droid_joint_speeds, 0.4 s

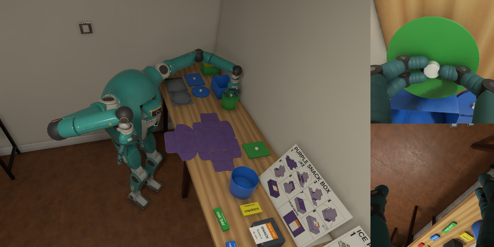R joints 107 108 -69 120 120 -105 -50, 301 -378 302, 0 0 -100, 0 100 0, 126, tips 0 -75 146, 12 74 147, -12 74 147. L joints 56 90 -49 78 91 -88 52, 428 575 97, -4 8 -100, -67 -74 -4, 13, tips 0 17 129, 12 -13 131, -12 -14 131. Torso joints 481. Base. Camera 890 -917 1241, -35 63 -69, 84 53 5

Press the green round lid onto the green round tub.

[0.00, 0.00, 0.00, 0.00, 0.00, 0.00, 0.00, 0.00, 0.000, 0.000, 0.000, 0.000, 0.000, 0.000, 0.000, 0.000, 0.000, -0.02, 0.03, 0.01, 0.00, 0.02, 0.01, -0.02, 1.00, 0.000, 0.003, 0.003, 0.000, 0.002, -0.002, 0.000, 0.003, -0.001, 0.000, 0.000, 0.000, 0.000]
